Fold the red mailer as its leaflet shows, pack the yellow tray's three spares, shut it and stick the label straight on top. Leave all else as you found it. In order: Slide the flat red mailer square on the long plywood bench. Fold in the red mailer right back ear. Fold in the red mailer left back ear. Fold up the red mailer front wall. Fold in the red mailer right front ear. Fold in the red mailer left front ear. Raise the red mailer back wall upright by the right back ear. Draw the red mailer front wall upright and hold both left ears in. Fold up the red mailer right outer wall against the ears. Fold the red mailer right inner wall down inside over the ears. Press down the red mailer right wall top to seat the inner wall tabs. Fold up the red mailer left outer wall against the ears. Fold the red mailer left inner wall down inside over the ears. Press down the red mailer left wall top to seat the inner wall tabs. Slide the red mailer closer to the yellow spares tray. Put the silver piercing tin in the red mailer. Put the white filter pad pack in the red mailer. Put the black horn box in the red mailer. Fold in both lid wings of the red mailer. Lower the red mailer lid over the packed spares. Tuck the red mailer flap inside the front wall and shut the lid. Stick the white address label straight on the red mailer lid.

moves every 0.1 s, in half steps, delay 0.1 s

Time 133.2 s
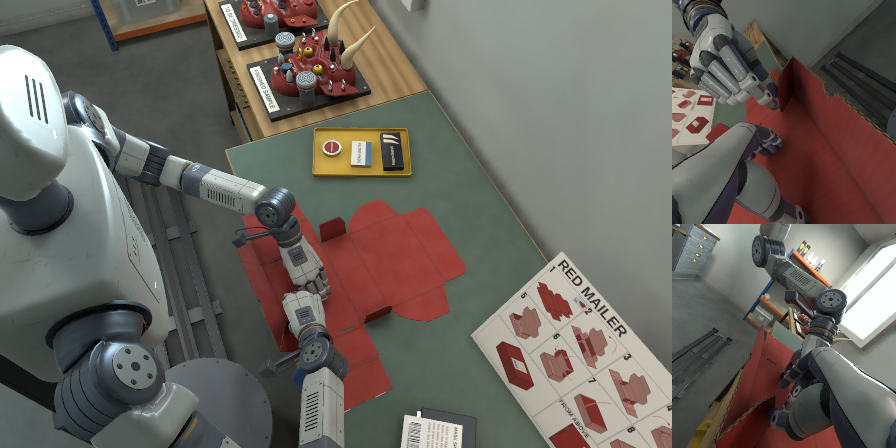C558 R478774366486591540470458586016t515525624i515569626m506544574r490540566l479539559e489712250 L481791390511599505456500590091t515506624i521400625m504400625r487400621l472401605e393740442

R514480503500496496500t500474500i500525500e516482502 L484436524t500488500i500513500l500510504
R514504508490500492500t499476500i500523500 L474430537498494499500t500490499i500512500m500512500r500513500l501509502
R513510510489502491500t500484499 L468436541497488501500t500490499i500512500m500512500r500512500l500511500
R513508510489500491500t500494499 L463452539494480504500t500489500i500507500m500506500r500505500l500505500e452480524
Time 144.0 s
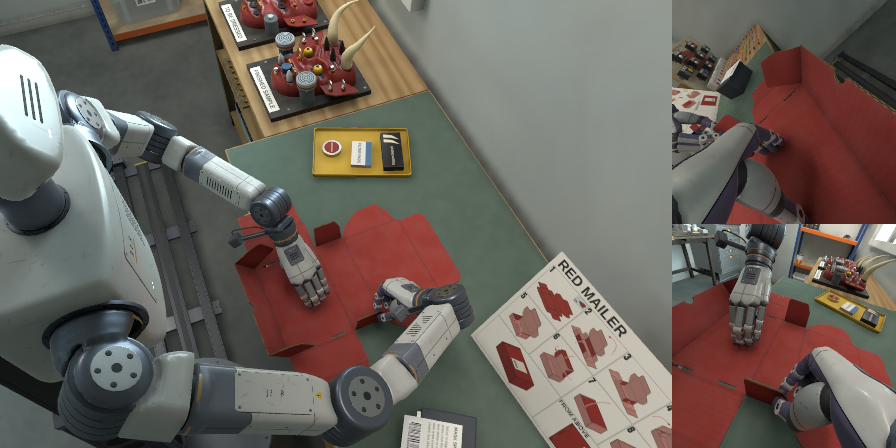C558 R525783367463591484463501593000t516541622i517553623m506543572r490540564l479539557e506707299 L480793390513599504455503589096t515509624i521397625m504399625r487398622l471398604e397733452

Rt503526486i505476486m500500497r500501498l500501498
Rt505534479i507468479m500500497r500500497l500500497 Lt503495501
Rt505533480m500500497r500500497l500500498
Rt505534480i507468479m500500497r500500497l500500498
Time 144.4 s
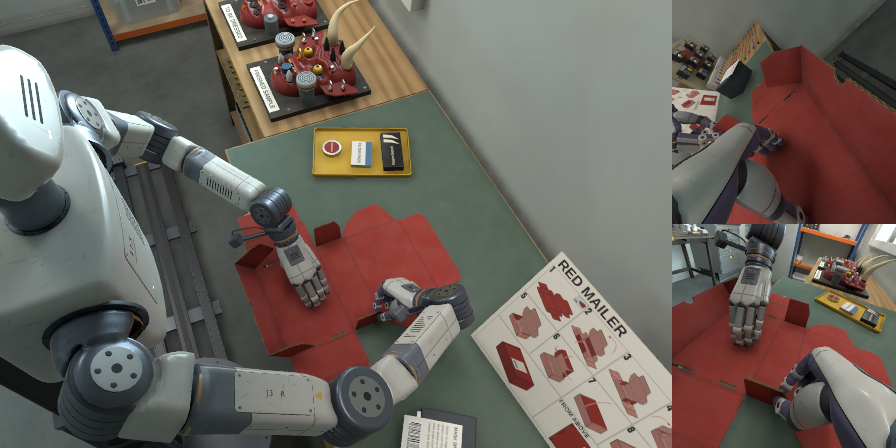C558 R525783367463591484464501593000t516542622i517553623m506543570r490541562l479540556e507707298 L480793390513599504455502589096t515510624i521398625m504396625r487398622l471398604e397733452

Rt505533480l501501498 Lt503494502
R500500500499500502500m500500497r500500497l501501498 Lm499497500
R486488498497500507500m500500497l500501498
R469476496496498511500m500500497r500501497l500500498 Lt503494502m499498501
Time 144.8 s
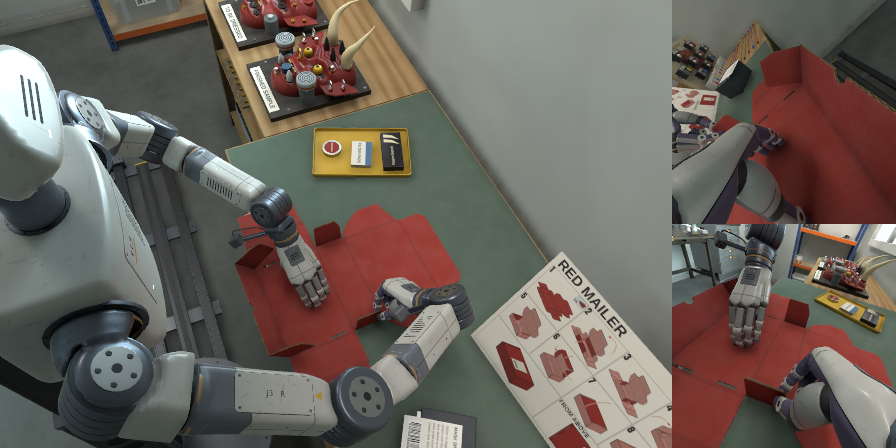C558 R525782367462591484464501593000t515542622i517553623m507544567r490541559l479541553e507707298 L480793390513599504455502589096t515509624i521397625m504395625r487398622l471398604e397733452

R459474490496500505500e509484452 Li499501501
R457478485500500494500t506533480m500501498l500501499e508480432 Lt502493502m499499501
R458484485507502481500m500501498r499501499l500501499e502480419
R464488488513502473500 Lm499500501
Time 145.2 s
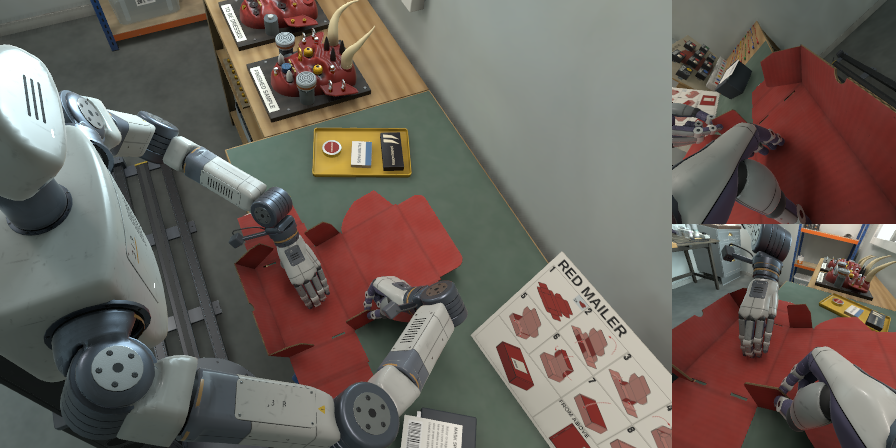C558 R517778365463591483464503593000t515542622i517553623m507544564r490542557l479541552e508704286 L480793390512599504455502589096t515509624i521398625m504394625r487398622l471398604e397733452

R467490491515504469500 Lm499502501
R468494494513506467500
R467498495513508467500 Lm499503501
R467500497515510469500 Lm499504501
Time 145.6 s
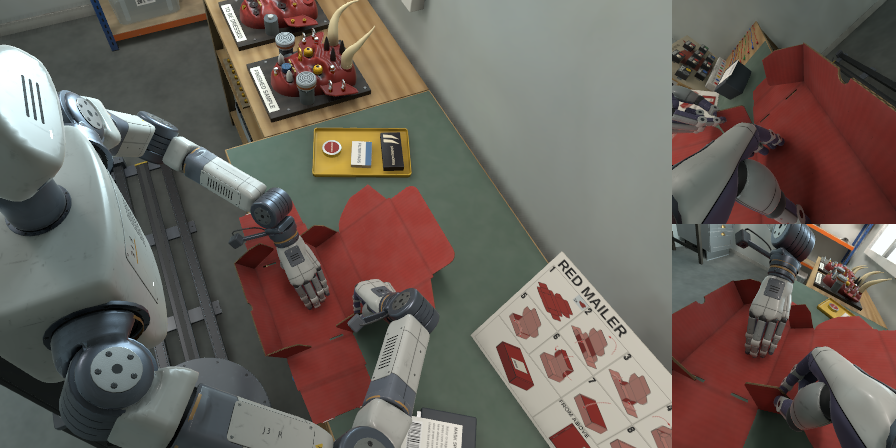C558 R512776363486599493468502595000t515542622i517553623m507545563r490542556l478542551e506700271 L480793390512599504455502589096t515509624i521398625m504394625r487398622l471398604e397733452

R467502497514512471500 Lt502493502m499505501
R467506497514514471500 L499522504m499506501
R467508497516514472500 Li500501500
R466510499516516472500 Lt502492502m499507501
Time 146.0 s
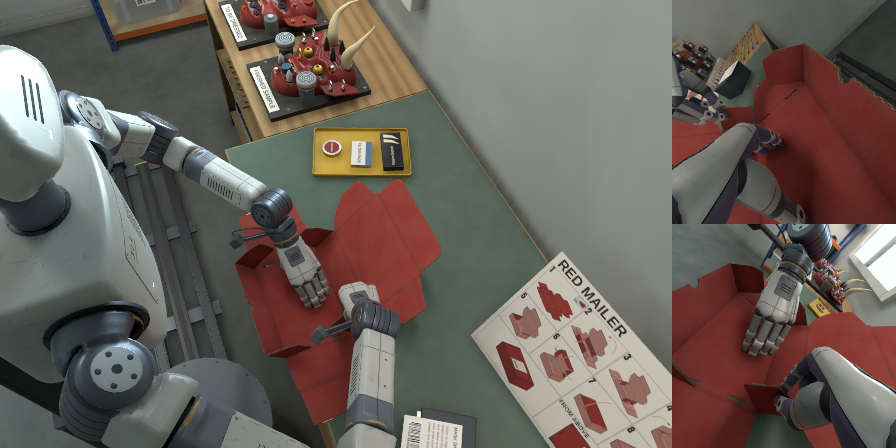C558 R508776363508600503477499597000t515543622i517554623m507545563r490542556l478542551e503699262 L480793390512599504455502589096t515510624i521398625m504394625r487398622l471398604e397733452

R465514501517520474500
R464518503517524479500 Lm499508501
R460524503515528489500t508532481i508466478r500501499 Lt502491503m499508502
R460530503512528498500e438570484
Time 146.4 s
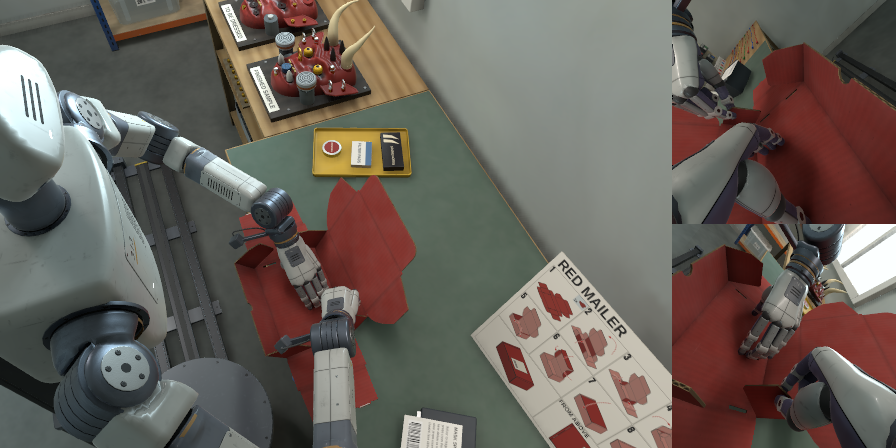C558 R502778363527596512491490599000t514544621i517554624m507545563r490542556l478542551e492712255 L480793390512599504455502589096t515510624i521397625m503396625r487398622l471398604e397733452

R473530502506518500500e459544494 Lm500508502
R488524502502508501500 Lt502491503i500502501
R499516502t506530482i508465477 Li500503501m500509502
Li500504501
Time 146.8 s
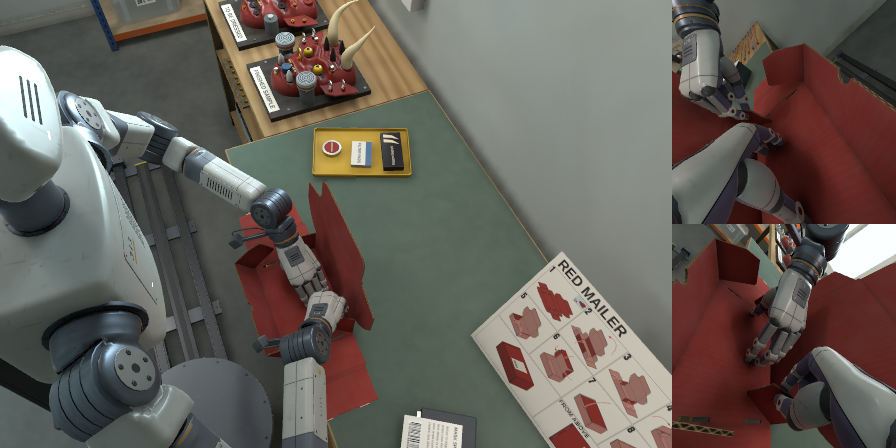C558 R497781364529595513502486599000t516544621i516555624m507545563r490543556l478542551e486718254 L480793390513599504455502589096t515509624i521398625m503396625r487398622l471398604e397733452

hold
Lm500510501
Lt503492502i500502500m501508501r500498500l501499500
L498516506t503493502i500501500m501506502r500497500l500498499
L498504506i500502500r500497500
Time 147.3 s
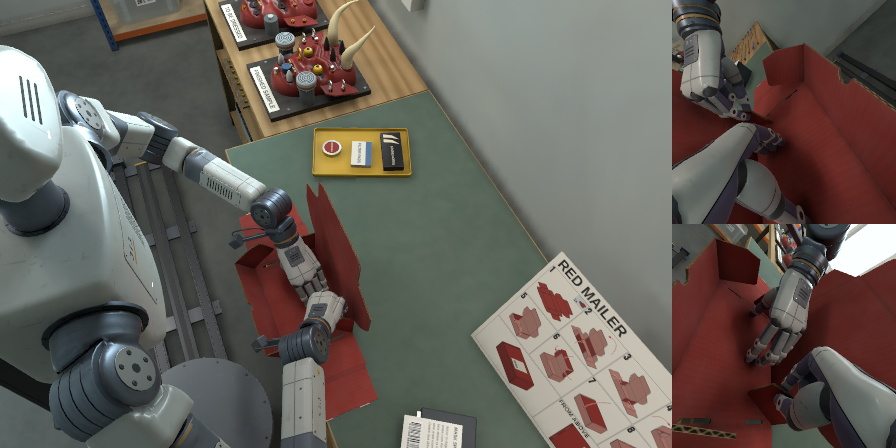C558 R497781364529595513502486599000t516544621i516555624m507545563r490543556l478542551e486718254 L480793390512599504455502589096t515509624i521398625m504396625r487396622l472398603e397733452

L499492504t503494502i500503501
L499482502t502496501i500501501m501505501
L497454507500500500500t500501500i500496500m500499500
L493422517497500501500t498506499i500495499m500494499
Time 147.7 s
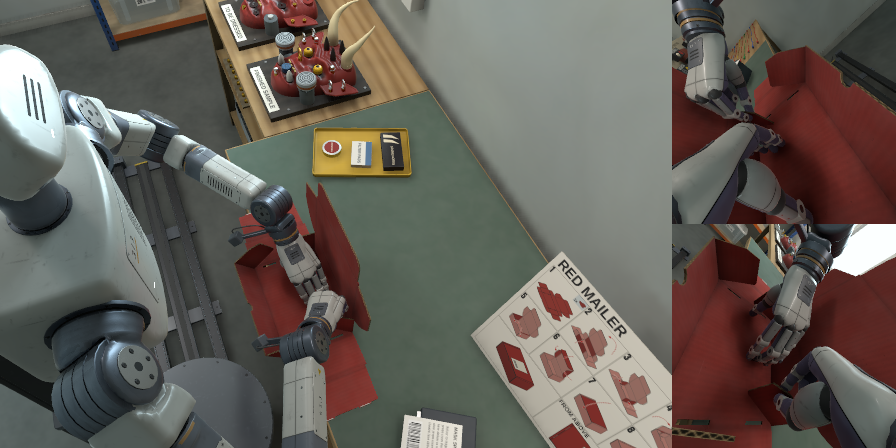C558 R497781364529595513502486599000t516544621i516555624m507545563r490543556l478542551e486718254 L479788391511599505455501589089t518504625i521399626m504401627r487394622l472396603e397731454

L492406525487502501500t498507498m500494498
L496410522476502501500
L495428524466502499500
Rt505529483i508464476 L490448530462500498500
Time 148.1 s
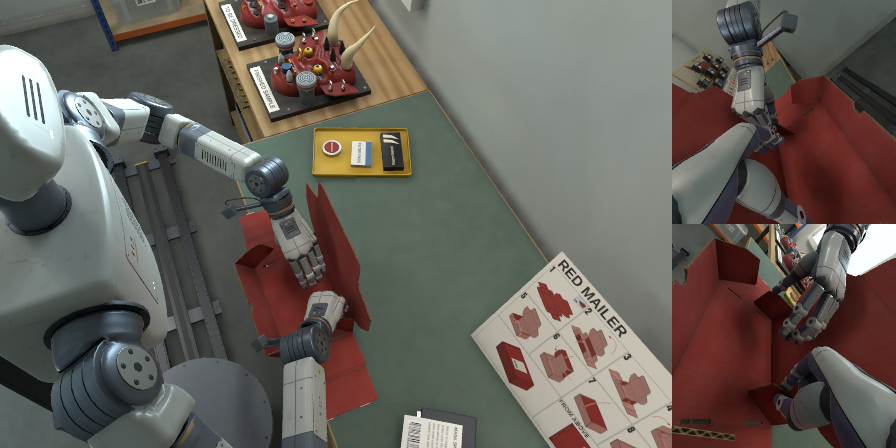C558 R497781364529595513502486599000t516544621i516555624m507545563r490543556l478542551e486718254 L478770395512599490456514589096t516511624i521395625m504395625r487394622l471396603e393724462

L480468539461498500500
L474482548461496500500
L472490553462494498500
L472494553463494496500
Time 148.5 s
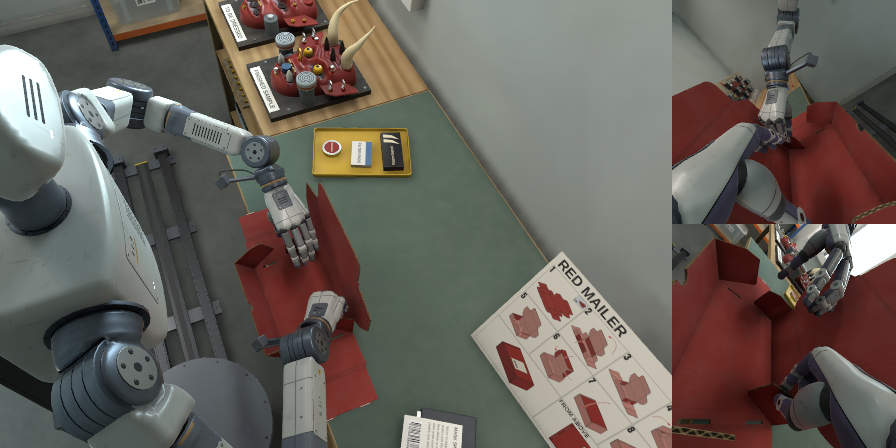C558 R497781364529595513502486599000t516544621i516555624m507545563r490543556l478542551e486718254 L473765403514592464454538581096t516511623i521395625m504395625r487394622l471396603e382718466

L479496541471496497500
hold
L500500504
L503502499499500502500
